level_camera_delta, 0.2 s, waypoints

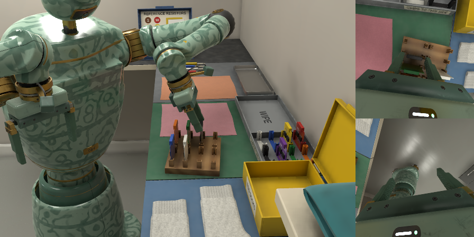R -290 410 675, 0 100 0, -69 0 -72, 110. L 53 502 945, 39 92 -4, -13 1 -99, 54. Base. Camera 595, -1 46 89, 100 2 0

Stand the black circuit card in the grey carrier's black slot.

R500500500 L500499499500500500477 B500500500
